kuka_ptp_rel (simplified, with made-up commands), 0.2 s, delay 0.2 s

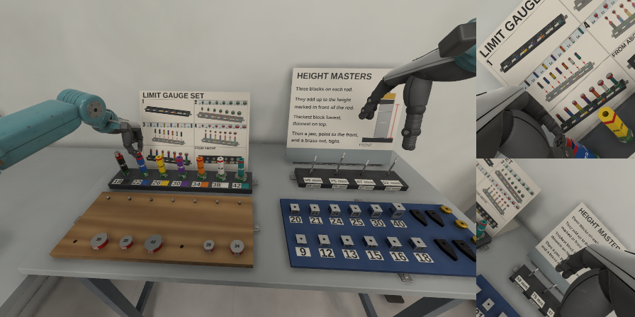R joints 96 55 -41 113 74 -111 46, 480 -292 303, 0 0 -100, 100 0 0, 96, tips 15 -12 123, 21 106 124, 4 106 125. L joints 99 36 -85 55 78 -57 15, 716 308 109, 1 0 -100, -100 10 -1, 8, tips 16 -29 124, 16 -59 125, 7 -45 63. Torso joints 261. Base. Camera 173 -4 463, 81 -4 -59, -5 -100 0

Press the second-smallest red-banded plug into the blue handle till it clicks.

R: PTP_REL {A1 0.04, A2 -0.07, A3 -0.04, A4 -0.06, A5 -0.04, A6 -0.02, A7 -0.01}
L: PTP_REL {A1 -0.36, A2 0.07, A3 0.02, A4 0.05, A5 -0.12, A6 0.32, A7 0.03}
L: GRIP(0.0)
